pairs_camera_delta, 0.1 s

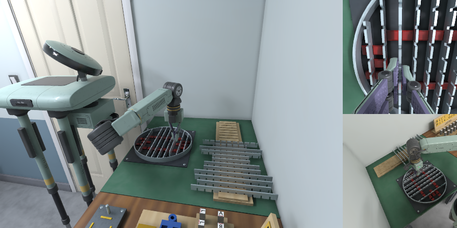R 20 114 977, 6 91 41, -97 -5 24, 4. Base. Camera 1444, -7 -91 -41

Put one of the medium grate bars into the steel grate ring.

position x=+1 y=+11 z=+5 rotation rx=+0.0 ry=+0.0 rz=-0.1 grip=-4 | base forward=+0 left=+0 turn_left=+0.0
